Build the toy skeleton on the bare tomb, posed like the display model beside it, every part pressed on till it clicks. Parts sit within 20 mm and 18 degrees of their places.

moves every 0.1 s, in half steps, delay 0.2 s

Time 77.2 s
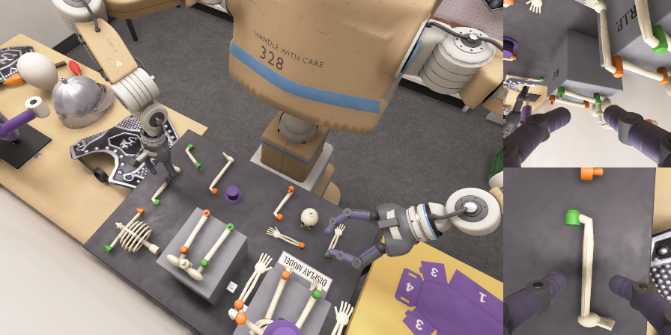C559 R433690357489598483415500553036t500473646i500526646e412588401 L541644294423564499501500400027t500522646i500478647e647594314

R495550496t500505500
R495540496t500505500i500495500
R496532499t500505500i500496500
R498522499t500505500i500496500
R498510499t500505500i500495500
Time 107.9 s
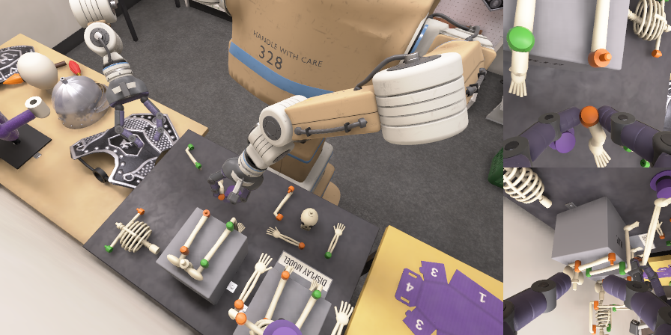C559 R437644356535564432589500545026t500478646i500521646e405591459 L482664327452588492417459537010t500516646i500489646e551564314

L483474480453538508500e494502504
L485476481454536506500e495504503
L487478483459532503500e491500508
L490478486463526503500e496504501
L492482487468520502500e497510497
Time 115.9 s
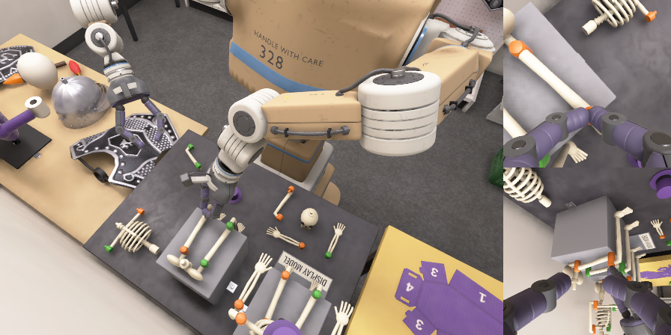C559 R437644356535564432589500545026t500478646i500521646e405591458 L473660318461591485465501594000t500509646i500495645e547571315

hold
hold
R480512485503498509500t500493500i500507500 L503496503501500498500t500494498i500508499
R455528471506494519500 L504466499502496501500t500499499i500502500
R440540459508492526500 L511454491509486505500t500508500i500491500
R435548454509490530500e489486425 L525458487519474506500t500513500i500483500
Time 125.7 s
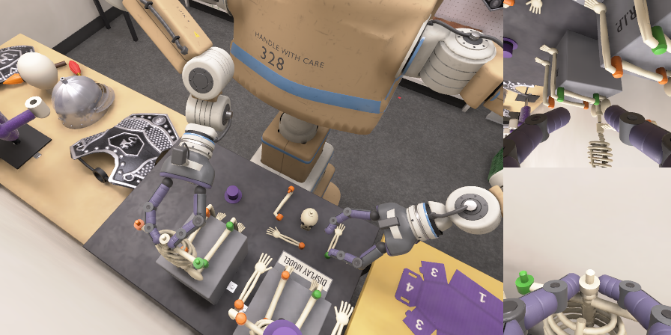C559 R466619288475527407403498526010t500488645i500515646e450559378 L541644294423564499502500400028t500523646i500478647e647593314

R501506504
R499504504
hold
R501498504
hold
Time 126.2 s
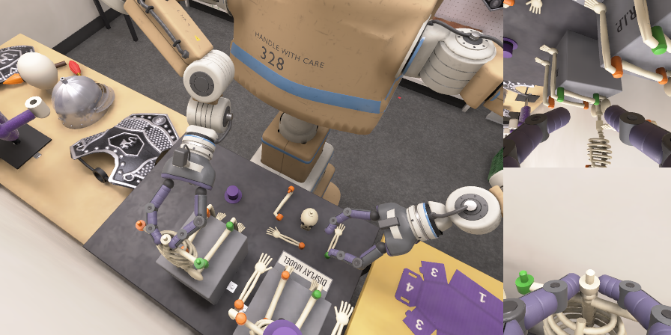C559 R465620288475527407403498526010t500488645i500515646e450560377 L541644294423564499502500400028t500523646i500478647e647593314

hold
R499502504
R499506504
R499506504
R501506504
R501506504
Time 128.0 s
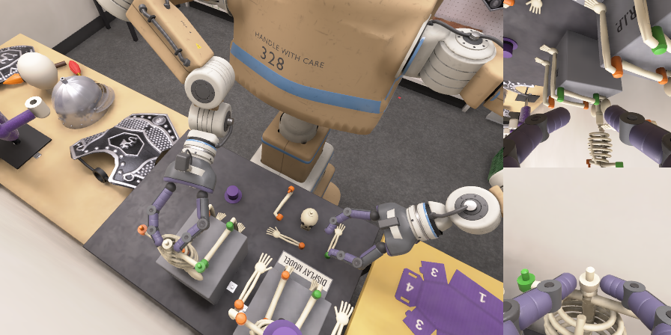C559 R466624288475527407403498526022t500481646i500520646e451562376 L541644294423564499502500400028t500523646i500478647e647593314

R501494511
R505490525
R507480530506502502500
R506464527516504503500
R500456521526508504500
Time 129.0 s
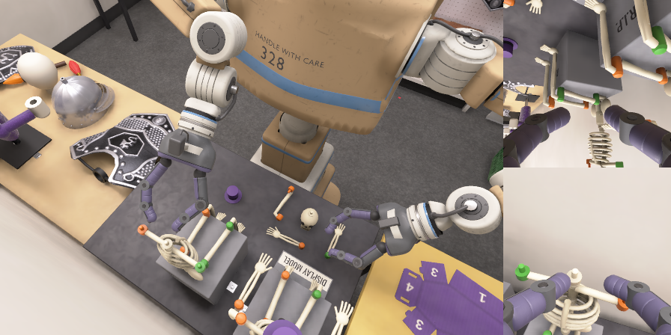C559 R465614295468554422406488531027t500478646i500522646e452552381 L541644294423564499502500400028t500523646i500478647e647593314

R508494482533486475500
R498500468520482477500
R493502470509486486500
R494500487502494494500
hold
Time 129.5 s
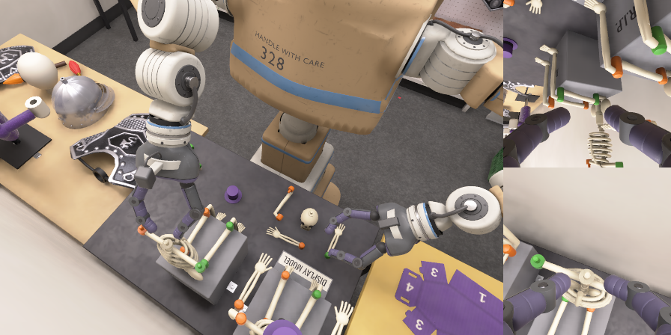C559 R465613289487580442402498519027t500478646i500522646e453552381 L541644294423564499502500400028t500523646i500478647e647593314

hold
hold
R499500504t500504500i500496500
R499502504
R499502504t500504500
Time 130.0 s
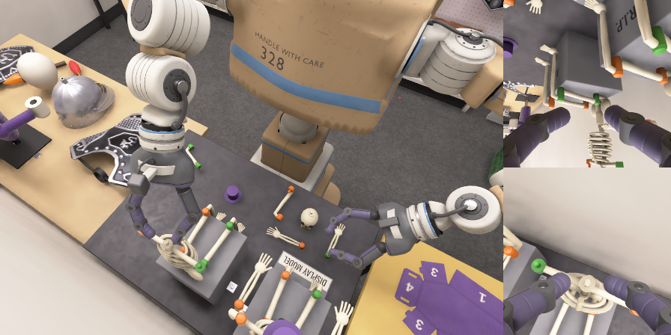C559 R465614288489581442402500517027t500478646i500522646e453554380 L541644294423564499502500400028t500523646i500478647e647593314

R499502504t500504500i500496500
R499502502t500504500i500496500
R499502502t500504500
R499502504t500504500i500496500
R499502504t500504500i500496500
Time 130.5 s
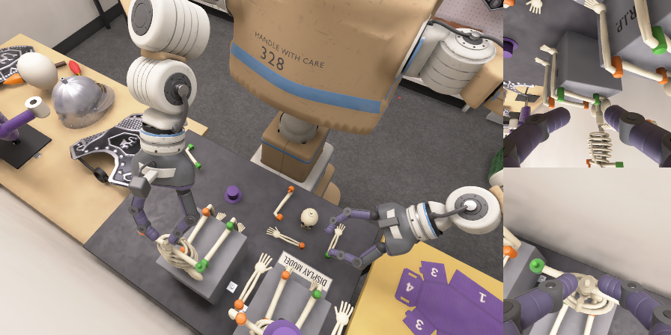C559 R465615288489581442402500518015t500485646i500516646e452554380 L541644294423564499502500400028t500523646i500478647e647593314

R499502504t500504500
R499504504t500504500i500496500
R499504504t500504500i500496500
R499502504t500504500i500496500
R499504504t500504500i500496500
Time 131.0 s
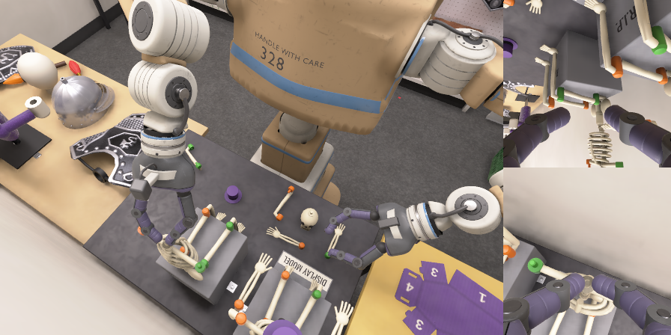C559 R465616288489581442402500518004t500491646i500511646e452555379 L541644294423564499502500400028t500523646i500478647e647593314

R499508504i500496500
R499510504i500496500
R499514504t500505498i500492497
R499518504
R499522504503500499500t500504498 L497498501
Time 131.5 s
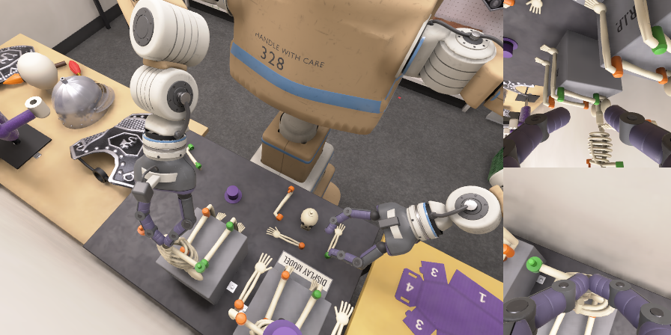C559 R465618288489580441402500517000t500494646i500508647e451556379 L541644294423564499502500400028t500523646i500478647e647593314

R497526503i500493497
R497530503
hold
hold
R497526503
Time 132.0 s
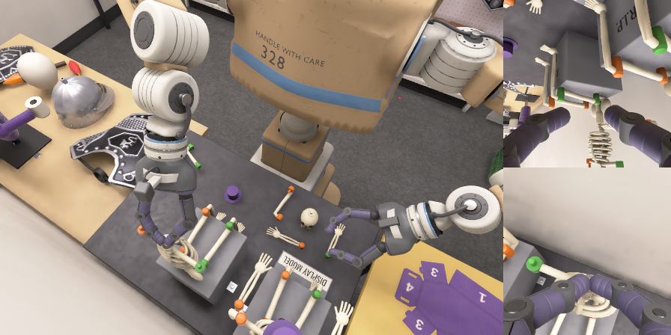C559 R465619288490580441402500518000t500494645i500509646e451557379 L541644294423564498502500400028t500523646i500478647e646593313

Rt500507497i500490497
Rt500509497i500489497
R499516502t500507497i500491497 L497500503503500499500t500506500i500494500
R501490504503500499500t500502499i500497499 L485514514513500494500
R499464508499502497500t500499500i500501500 L472530527525498487500
R491460522498510487500t500496500i500503500 L464540539536496480500i500497500e441496449
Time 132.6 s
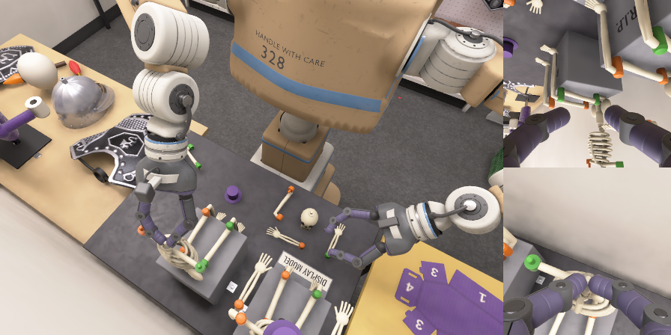C559 R465620288489580441402500518001t500492646i500509645e451557379 L541644294424564499502501400030t500524646i500477647e646593313

R485476546502520475500t500488501i500511501 L461546550540496475500
R477498558504530463500t500486500i500512501 L460554559542494467500
R472514560504536455500i500510501 L461558563542492461500
R470524560505538451500 L464558564540490456500
R471526558506538449500 L471554564534488454500
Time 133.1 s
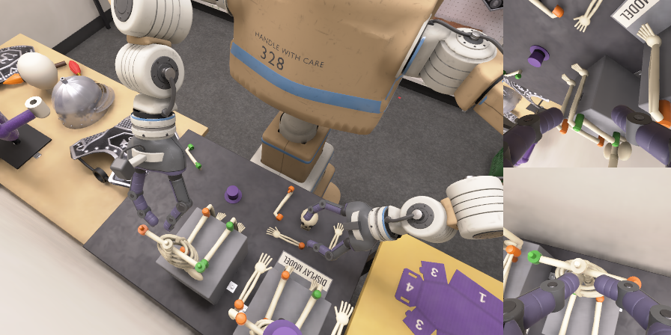C559 R462614295495582443406516531017t500483646i500516646e442554385 L532657305437575520509532406041t500529646i500472647e629594301

R473524558506540449500 L477554570529486450500
R475522557507540452500i500501500 L484550568523484449500e382506487
R477524558507540452500 L489544568515484448500
R476526560508542450500 L491540566509484446500
R478524560509542452500 L494536563503482446500
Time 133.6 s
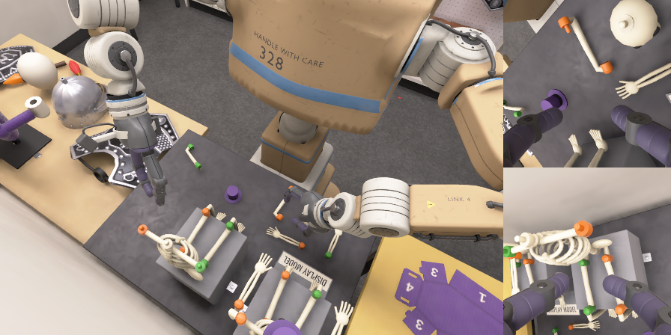C559 R455621310513582445441551562027t500477646i500521646e421564397 L525673323471587540539549422041t500529646i500472647e598597292

R481522559509540452500 L497532560496480446500
R481522559509542452500 L501528555491480451500e387504537
R481522557511542453500e468540572 L503520549486482458500e400490541
R485522558513540454500 L506514540484484465500e415484542
R487520559513542454500 L505510531486488472500e434484542
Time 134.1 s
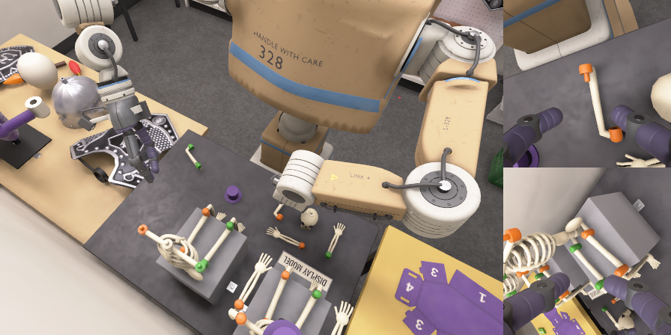C559 R449629326527577442497561580028t500477646i500522646e407578416 L524683340509592539571522433041t500529646i500471647e566599298

R487524559513544454500 L505506518492494485500
R486522556512542456500 L503498505497498497500
R486522556514542456500
R487522554514542456500 L504498501500500500500
R486522550514540458500
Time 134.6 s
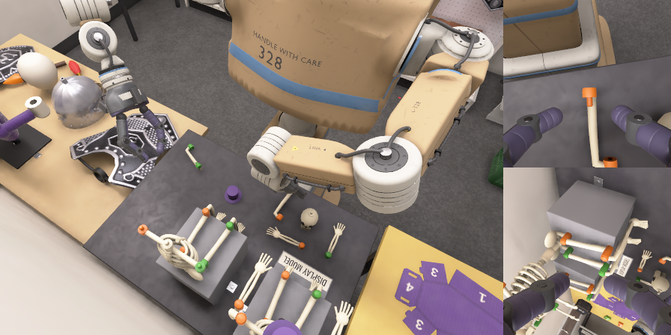C559 R444635343535570438553540575028t500477646i500522646e402587438 L525686347525592532579500439041t500529646i500471647e552596306

R483522545512536464500 L502498501
R478524535512534470500
R477524524510528476500
R486516512507516485500
hold
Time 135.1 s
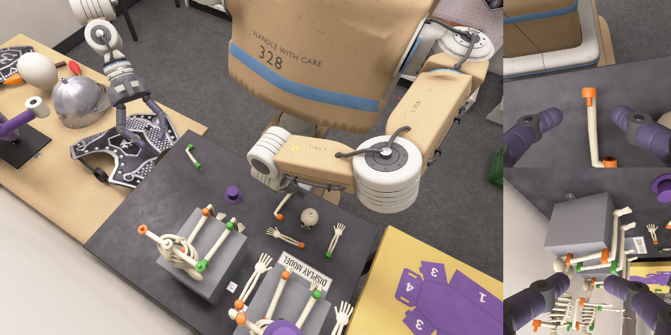C559 R439642355535565432586507551028t500477646i500522646e404593457 L525686347525591532579500439041t500529646i500471647e552596306

hold
hold
hold
hold
R507496498 L504500499
hold
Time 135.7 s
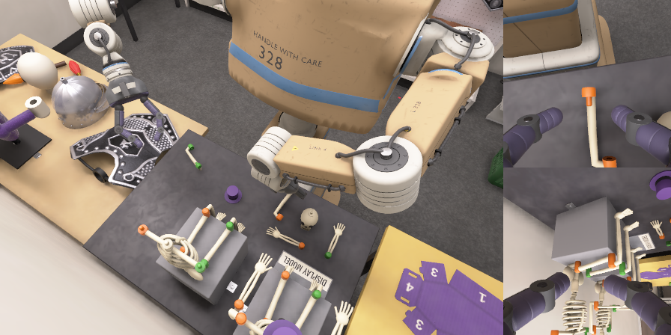C559 R437644356535564432589500545028t500477646i500522646e405593459 L525686346525591532579500439041t500529646i500471647e552596306

R504496499
L504498501
hold
L504500501t500496500i500505500
L508518507
L515540513502500501500t500496500i500505500
L518546516t500496500i500505500
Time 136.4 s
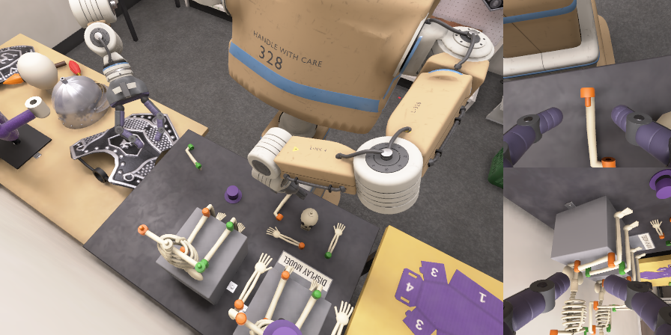C559 R437644356535564432589500545028t500477646i500522646e405593459 L526687346525591532579500439040t500528646i500472647e552597306

L516540516t500496500i500505500
L512530514t500496500i500505500
L510522509t500496500i500505500
L505510504t500496500i500505500
L503502503t500496500i500505500
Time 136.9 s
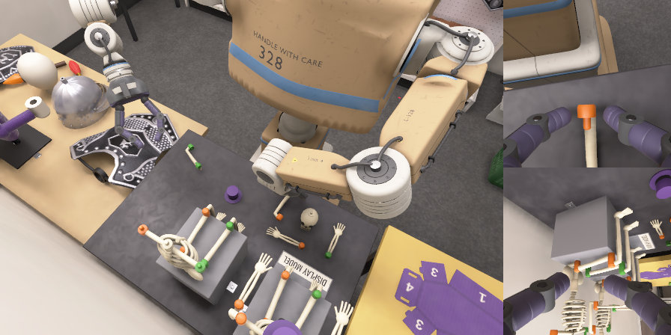C559 R437644356535564432589500545028t500477646i500522646e405593458 L529697350525591533579500439025t500521646i500480647e552605307

Lt500496500i500505500
Lt500496500i500505500
Lt500498501i500502500
Lt500497499i500507497
R504496499t500495500i500505500 L504496499t500492496i500514493
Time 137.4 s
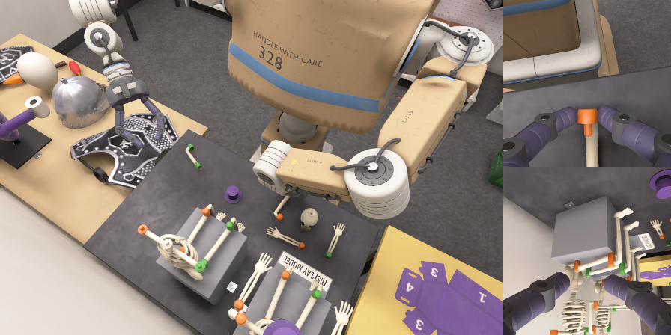C559 R437644356535564432589500545028t500477646i500522646e405593459 L529699351525591533579500439014t500516646i500485647e552606307

R514496483508498490500t500494500i500507500 L504480499t500488494i500520490
R526498466520496477500 L500462500499500502500i500518492
R538498454531494470500 L483450494498502512500t500487495
R546496450540494469500e488482382 L464444486498506527500
R553492446548498469500e501476366 L443436481495512542500e526450477
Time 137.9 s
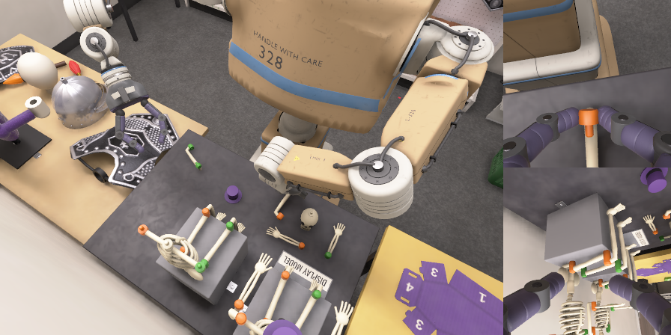C559 R440644352542566437588489546039t500472646i500527647e403593451 L529695351524591532579501439011t500515645i500488646e553604306

R555488446555500474500 L429430479493514553500e537450476
R556486451557504481500 L425422480492512556500e542454476
R557486453559508486500 L426414480490510558500
R561486455561514494500 L438412484489510553500
R562484453561518501500 L447412487488508549500
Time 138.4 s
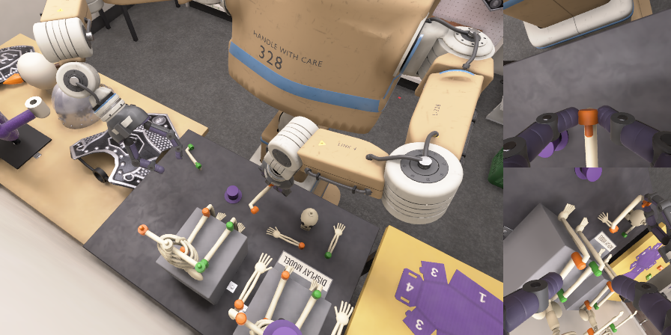C559 R453643339561573470579447532041t500471646i500529647e405587416 L512678345490596526567526431011t500515645i500487646e562591300

R563484455553520507500e606450381 L461422491489506541500
R562482457547522511500e620448396 L470434495491506533500
R559482462538522512500e624456416 L484458499496504520500
R553486467527518513500e611474437 L496486501
R533492481516512509500e578490460
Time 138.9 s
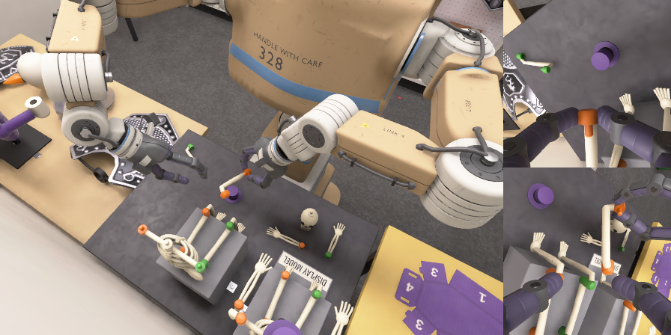C559 R469640327559581502580442487041t500471646i500529647e430575383 L497656341453586519547543423011t500515645i500487646e572583297

R512494495e532498485
hold
hold
hold
hold
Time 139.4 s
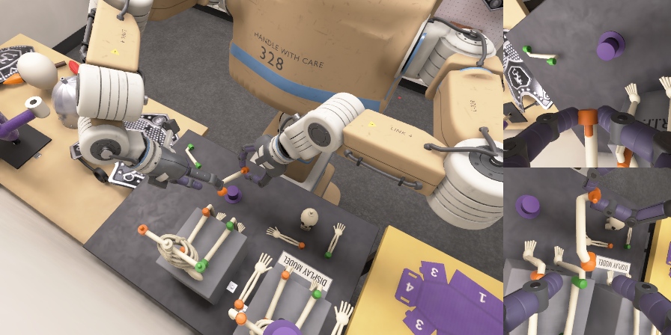C559 R476638322554584508582450472041t500471646i500529647e445571374 L496654341451585519545544422011t500515645i500487646e572583296

R502500507
R499502508
R499500508
hold
hold
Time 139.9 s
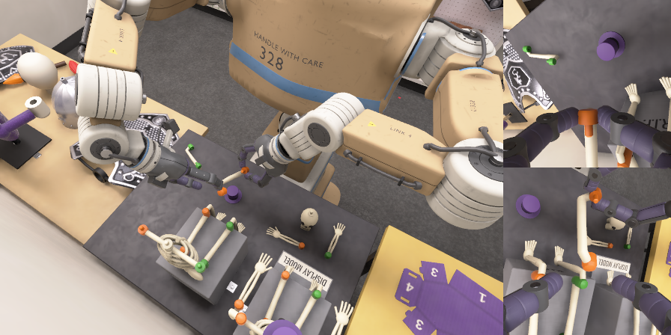C559 R476638322554584507582450472041t500471646i500529647e444571375 L496655341451585519545544422011t500515645i500487646e572583296

R519512506503502509500t500502500i500498500
R534526507506502515500t500505500i500495500e523504488
R534530507505502510500
R523528507501502504500t500505500i500495500
R515522507t500505500i500495500
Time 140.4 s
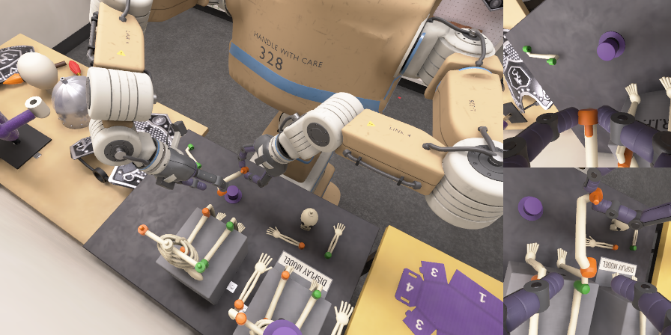C559 R479641323549586509584455470038t500473646i500527646e446572374 L496655341451585519545544422011t500515645i500487646e572583296

R508516507t500505500i500495500
R504508506t500505500i500495500
Rt500505500i500495500
Rt500505500i500495500
Rt500505500i500495500
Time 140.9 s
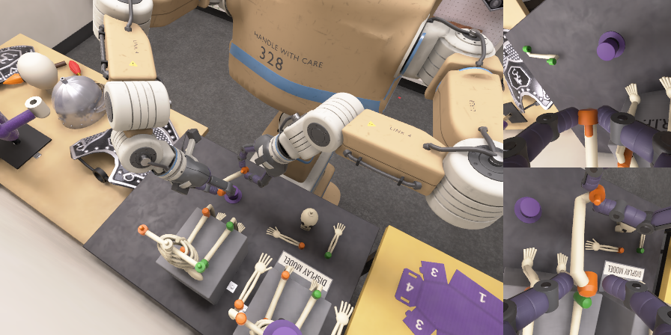C559 R483647323548587509585457469022t500481646i500520646e445575373 L496655341451585519545544422011t500515645i500487646e572583296

Rt500505500i500495500
Rt500501500i500499500
Rt500504498i500492497 Lt500490496i500513495
Rt500509496i500485494 Lt500497499i500504499
Rt500513494i500480491 Lt500501500i500499500
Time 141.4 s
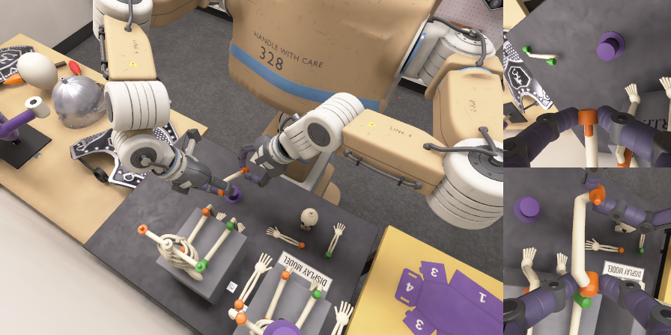C559 R483647323548587509585457469013t500486646i500516647e445575373 L496655341451585519545544422011t500515645i500487646e572583296

Ri500482492 Lt500503500i500497500
Rt500513495i500481492 Lt500505500i500495500
Lt500508500i500490500
Li500492500
Lt500503500
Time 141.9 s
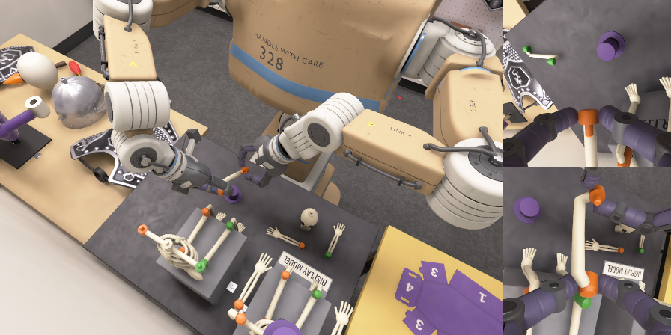C559 R483647323548587509585457470010t500487645i500514646e445575373 L496655341451585519545544422017t500518646i500485646e572583296

L501494503
L509484499
L516470495
L525462483497504503500
R501494503 L531462468496508507500
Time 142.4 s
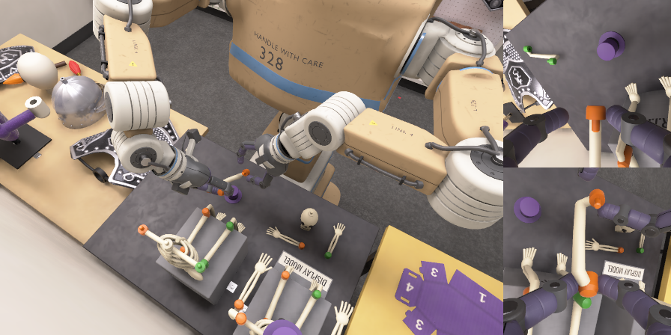C559 R483647323548587509585457470010t500487646i500514646e445575373 L497653341451585519545544422031t500524646i500477646e573582296

R496482494494496500500 L535472450494512513500e585500485
R486468485487492502500 L538482435489518520500e603516487
R475454475475486505500 L545488426486520523500e616528493
R464444467467480506500 L553490421482520524500e618532505
R454436460458474507500 L561492423477518524500e623528517
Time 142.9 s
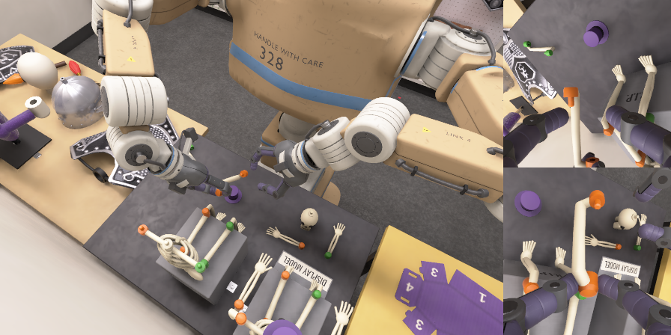C559 R481644321547588506586456474010t500487646i500514646e445573374 L505645330444581520534543416031t500524646i500477646e592581293

R446432453450468511500 L566494425474516523500
R441432454448466517500 L571496431470514522500
R438434457450468519500 L573498436467512519500
R438440459451470522500 L575498442465510516500
R441450462453472523500 L570498451468508513500
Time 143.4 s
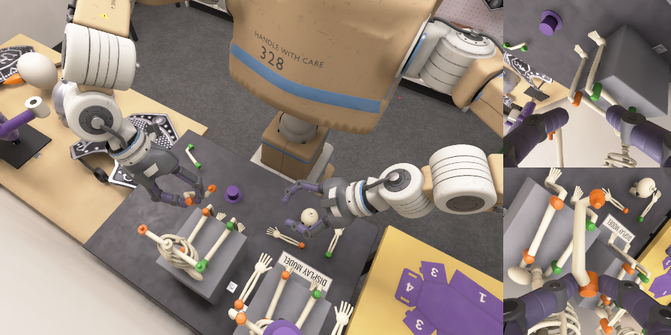C559 R468627308540590482591462515010t500487646i500514646e441562380 L522644308430571513511529405031t500524646i500477646e625588299

R449464469461476523500 L560498463472506508500
R455478477469482519500 L551498472475504505500
R471500486479490512500 L528498486487502502500
R482518492487494508500
R490516497 L499498502
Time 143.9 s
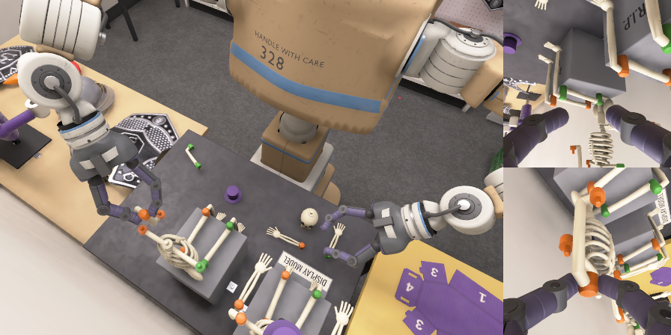C559 R453616297530585456588493547010t500487646i500514646e436558387 L540644295423564500502502400031t500524646i500477646e646592313

hold
hold
hold
hold
hold
